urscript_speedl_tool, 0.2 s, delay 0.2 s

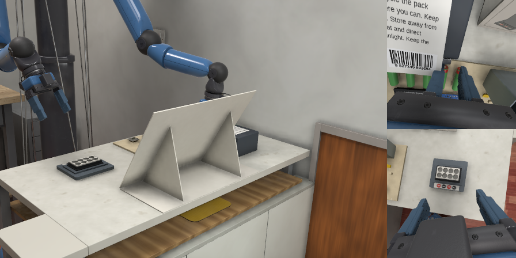R -426 387 1325, 48 84 -24, -46 0 -89, 94. L 71 503 1533, -11 99 -1, -70 -8 -71, 28. Base. Camera 562, 1 31 95, 100 -4 0

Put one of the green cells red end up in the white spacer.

speedl(in_tool([0.000, 0.000, 0.000, 0.00, 0.00, 0.00]), a=5) # right
rq_move(0) # right
speedl(in_tool([-0.001, 0.003, 0.000, 0.01, -0.02, -0.01]), a=5) # left
rq_move(140) # left
set_base([0.001, -0.005, 0.00])
